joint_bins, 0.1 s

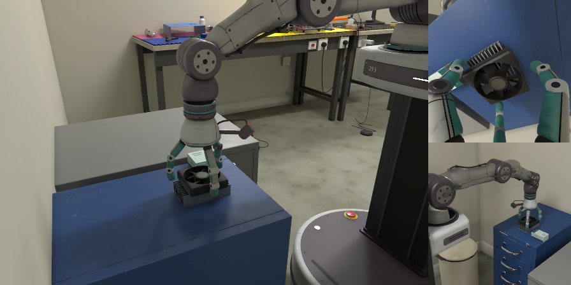R joints 3 84 37 59 -34, 571 -28 664, 1 0 -100, 86 51 1, 106, tips 0 -62 123, 50 29 124, -51 29 123. Torso joints 524. Camera 772 485 983, -37 -83 -41, -91 42 -2

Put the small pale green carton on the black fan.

128 128 128 128 128 228 128 129 128 127 128 128 128 128 128 128
